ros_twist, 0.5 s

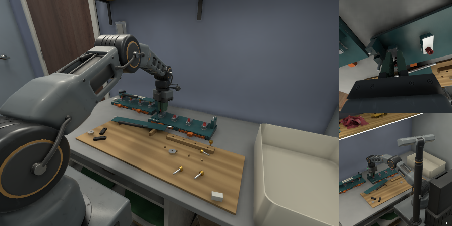R 666 87 64, 0 0 -100, -23 -97 0, 11. Base. Camera 11 -287 377, 81 42 -41, 46 -89 1

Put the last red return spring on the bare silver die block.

twist: {linear: {x: 0.000, y: 0.000, z: -0.018}, angular: {x: 0.00, y: 0.00, z: 0.00}}
gripper: {position: 0.008}
cmd_vel: {linear: {x: 0.000, y: 0.000}, angular: {z: 0.000}}
